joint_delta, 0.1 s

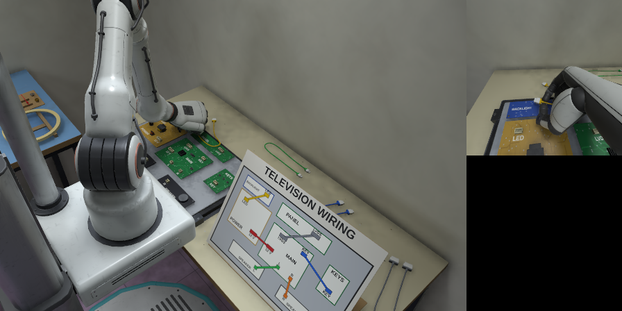R joints -50 42 123 61 -43 41, 504 401 32, 21 48 -85, 92 -39 1, 0, tips 25 51 153, 26 79 156, 9 62 96, -14 59 86, -31 57 77. Torso joints 585. Base. Camera -142 -636 967, 47 57 -67, 77 -64 0

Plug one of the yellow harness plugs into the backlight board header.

R499509496499496505500t500501500i500498500m500500501r500500501l501500501 B500500500
